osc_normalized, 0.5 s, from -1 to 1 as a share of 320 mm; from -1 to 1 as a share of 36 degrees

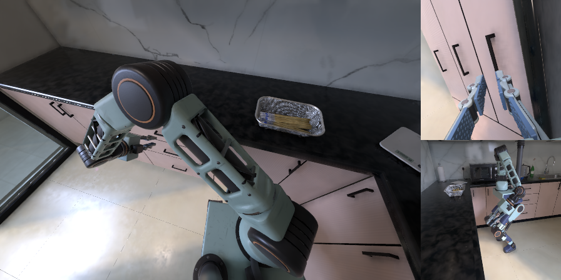R 349 489 780, 69 -12 -71, 70 -11 70, 21. Base. Camera -8 145 1349, 58 8 -81, 14 -99 0

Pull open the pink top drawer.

[0.105, -0.006, -0.079, -0.002, 0.001, 0.012, 0.70, 0.000, 0.000, 0.000]
